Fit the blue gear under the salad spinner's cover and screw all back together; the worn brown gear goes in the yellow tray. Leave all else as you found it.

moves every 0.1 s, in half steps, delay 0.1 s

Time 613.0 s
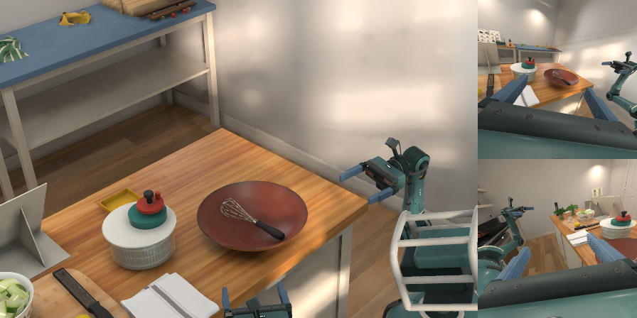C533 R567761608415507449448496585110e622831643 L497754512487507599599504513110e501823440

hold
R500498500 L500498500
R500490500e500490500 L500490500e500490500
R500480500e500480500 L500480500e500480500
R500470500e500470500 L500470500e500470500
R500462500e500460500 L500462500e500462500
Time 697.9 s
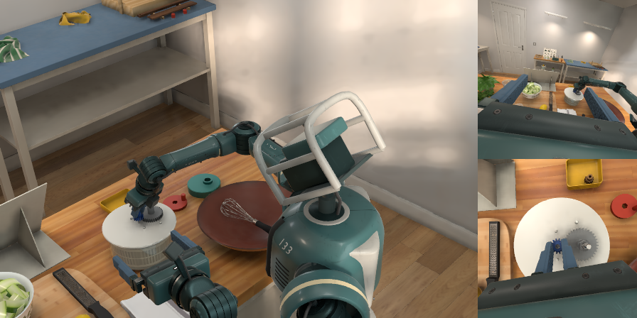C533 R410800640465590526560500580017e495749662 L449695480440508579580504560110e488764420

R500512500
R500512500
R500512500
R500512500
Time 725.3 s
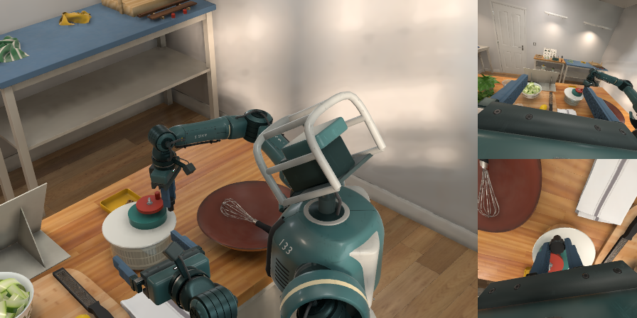C533 R436781632500600499470499404028e502742666 L449695480440507579580504560110e488764420

R432474563503512500500
R434492561501510502500
R448504550501508502500
R465506533501506502500
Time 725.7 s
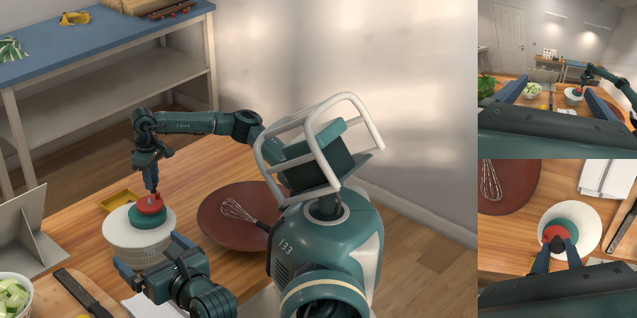C533 R423776645500600500462500407028e494739662 L449695480440508579580504560110e488764420

R483504517
hold
hold
hold
hold
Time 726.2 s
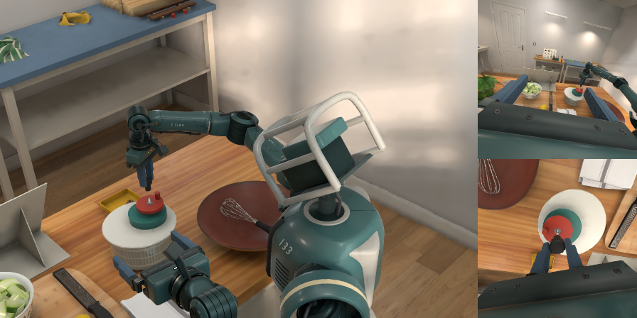C533 R419777648499600500461500408028e492739660 L449695480440508579580504560110e488764420

hold
R500504500
R498508501
R498510501
R499510498
R499510498
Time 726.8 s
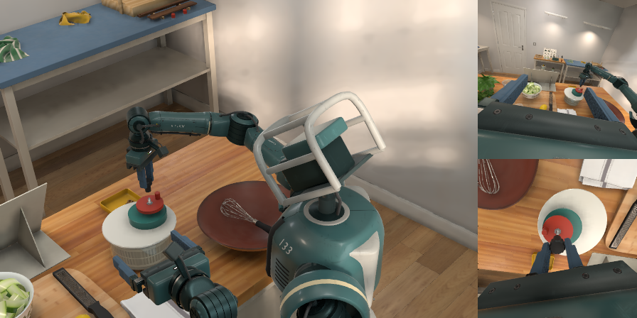C533 R419778648499600500461500408028e492740660 L449695480440508579580504560110e488764420

R500508500
R500510500
R500510500
R500512500e504496502
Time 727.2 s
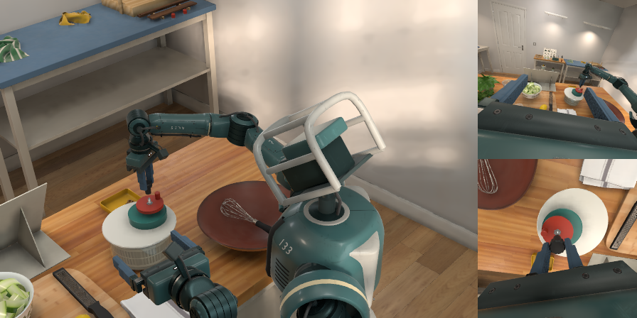C533 R419780648499600500461500408028e492740660 L449695480440508579580504560110e488764420

R500512500
R500510500
R500510500
R500510500
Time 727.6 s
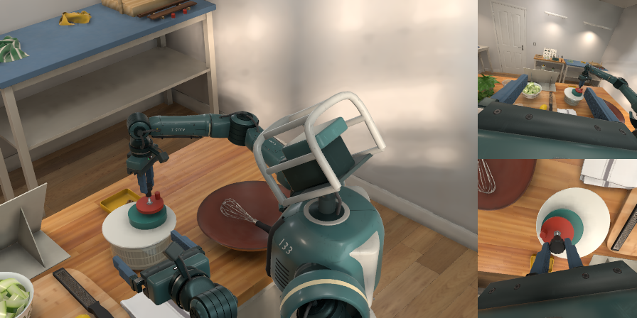C533 R419783648499600500461500408028e492740660 L449695480440507579580504560110e488764420

R500512500
R501510502
R501506502
R500504500
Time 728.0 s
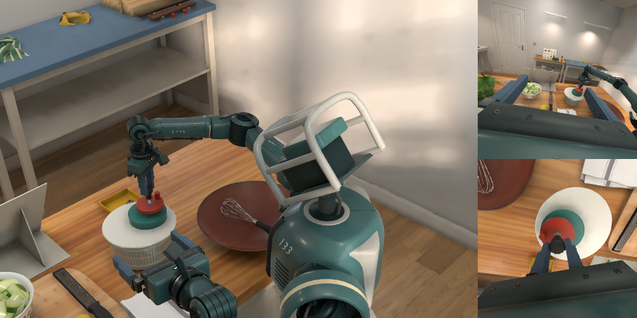C533 R419785648500600500461500408028e492741661 L449695480440508579580504560110e488764420

R499504498
R499506498
R500508500
R500510500
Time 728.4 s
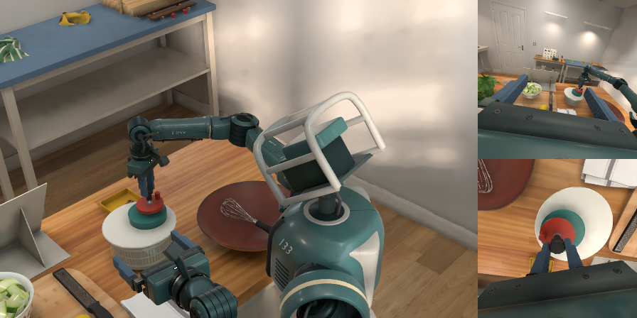C533 R419786648500600500461500408028e492741661 L449695480440508579580504560110e488764420

R500510500
R500510500
R501510502
hold
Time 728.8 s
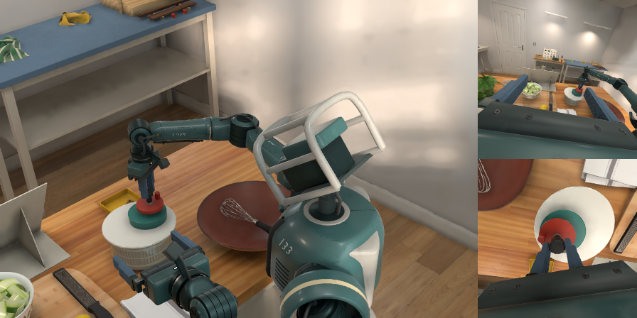C533 R419788648499600500461500408028e493742661 L449695480440508579580504560110e488764420

R500506500502500499500
hold
hold
R500506500502546499500
R501506502502592499500
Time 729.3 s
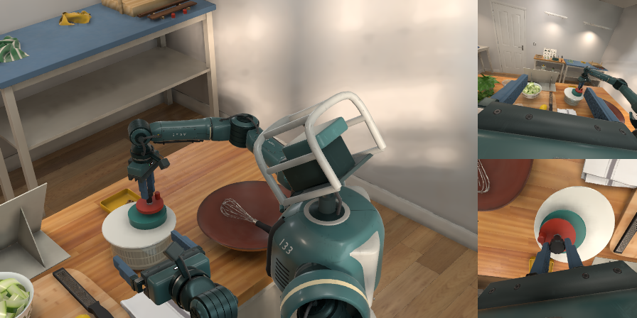C533 R419788648499600500461500408028e493742661 L449695480440507579580504560110e488764420

R501506502500614500500
R500506500500616500500
R500506500500618500500
R500506500500618500500
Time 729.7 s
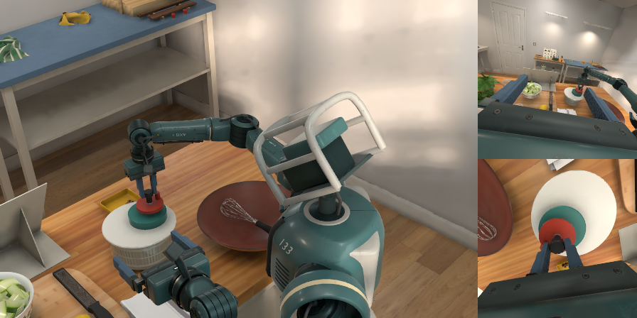C533 R419788648500600500410500457028e492743661 L449695480440507579580504560110e488764420

R500506500500616500500e503496500
R500506500498616501500
R500506500498618501500
R500506500498616501500
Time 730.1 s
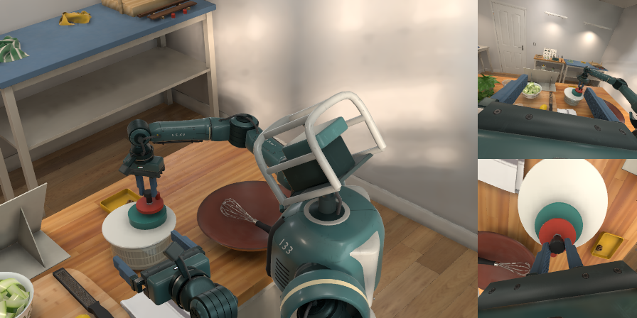C533 R419788648501600500407500537028e492742661 L449695480440507579580504560110e488764420

R500506500498616501500
R500506500498618501500
R500506500501618502500e504498502
R500506500501618502500
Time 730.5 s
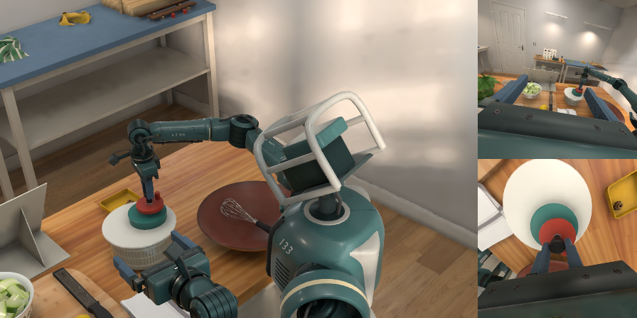C533 R419788648501600500465501594028e492743661 L449695480440507579580504560110e488764420

R498506501498618501500
R498506501500616500500
R498506501501616502500
R498506501500616503500e505498503
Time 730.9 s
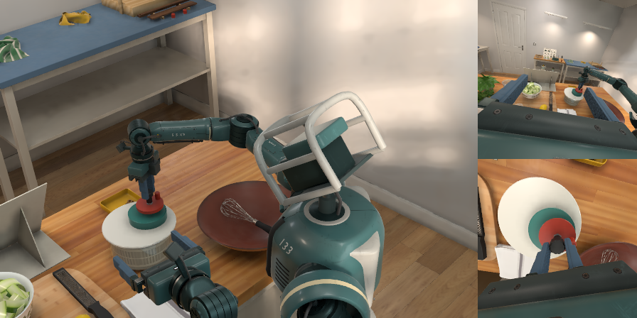C533 R419788648501600500545500589028e492742661 L449695480440507579580504560110e488764420

R498506501498618501500
R498506501500618500500
R498506501498618501500
R498506501500616503500
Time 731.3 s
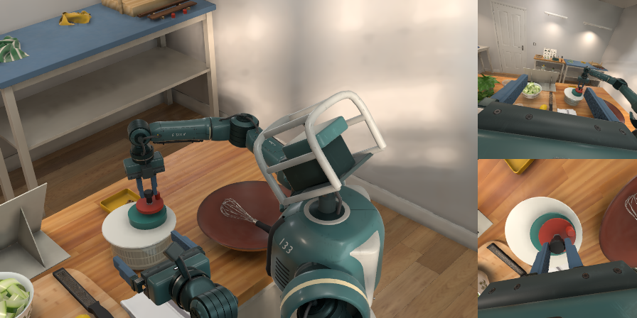C533 R419788648500600500596500527028e492742661 L449695480440507579580504560110e489764420

R498506501500616503500e501496502
R498506501500610503500
R498504501501574502500
R501502502500534500510
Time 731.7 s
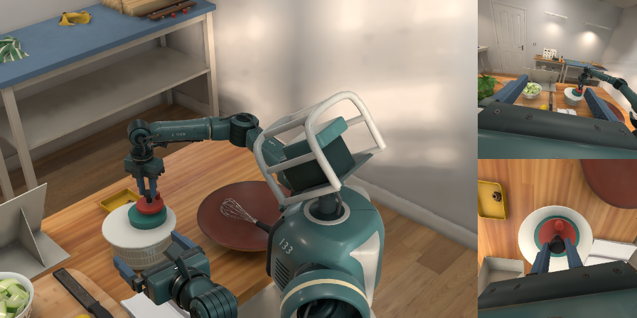C533 R419788648500600500586500449028e492741661 L449695480440507579580504560110e488764420

R501500502501510502508
R498498501500504503500
hold
R500500500500502500500
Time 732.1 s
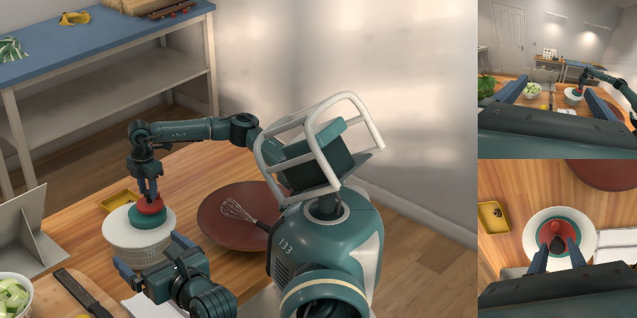C533 R419788648500600500577500436036e493742661 L449695480440508579580504560110e488764420

hold
hold
hold
hold
R499500498500458500500
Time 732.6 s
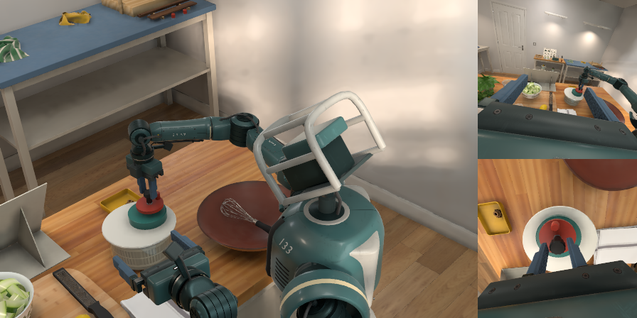C533 R419788648500600500576500436036e493742661 L449695480440507579580504560110e488764420

R499500498500414500500
R500500500500394500500
R500500500500392500500
R500500500502392499500
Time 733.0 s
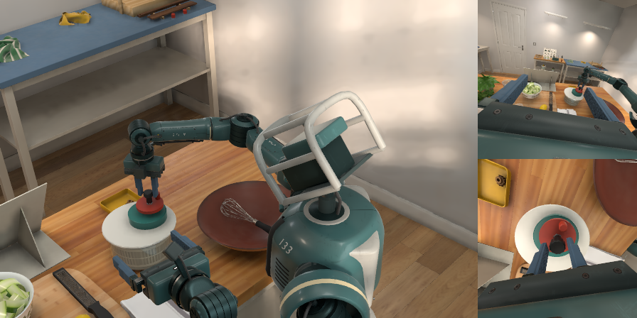C533 R419788648499600499599501488036e493742661 L449695480440508579580504560110e488764420

R500500500502392499500
R500500500500394500500e500496500
R501500502500394500500
R501500502500392500500
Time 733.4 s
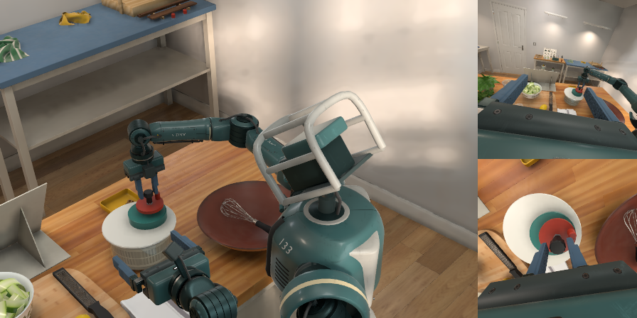C533 R419788648500600499580501560036e492742661 L449695480440508579580504560110e488764420

R500500500502392499500
R500500500502394499500
R500500500500394500500
R500500500500392500500
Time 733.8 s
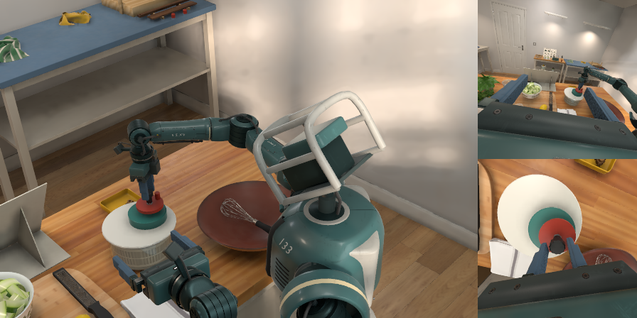C533 R419788648500600500515500599036e492742661 L449695480440508579580504560110e489764420

R500500500500392500500
R500500500502394499500e499492498
R500500500502392499500
R500498500500392500500
